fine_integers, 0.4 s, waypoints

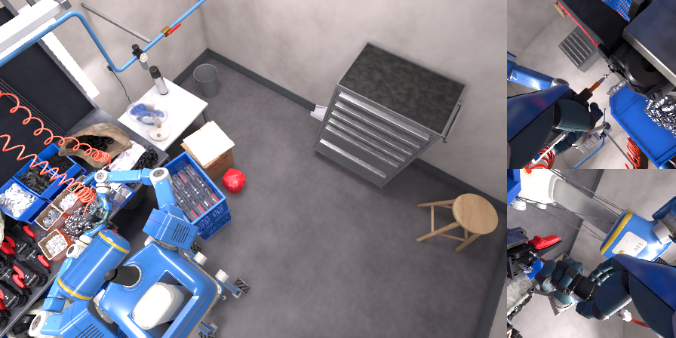R 516 -19 183, 0 98 -22, -100 0 0, 39, tips 15 20 124, 21 74 126, 4 73 126. L 559 -51 127, 75 -66 -2, 66 75 0, 0, tips 36 -64 102, 20 -36 70, 6 -34 70. Base. Camera -360 -236 1559, 25 -33 -91, -81 -59 -1
51568,-1858,18320,-13735,13687,10967,3878,1527,1965,12430,2097,7407,12588,436,7279,12564,55921,-5068,12678,5688,15199,-5591,0,3555,-6378,10245,1980,-3626,6982,551,-3411,6952,0,0,0

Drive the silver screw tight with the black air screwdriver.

51521,-1880,18345,-13751,13682,10994,2362,1687,3339,12209,2072,6688,12473,448,6645,12391,55877,-5068,12735,5748,15182,-5582,0,3473,-6563,10207,2075,-4523,5775,559,-4418,5656,-5,8,0
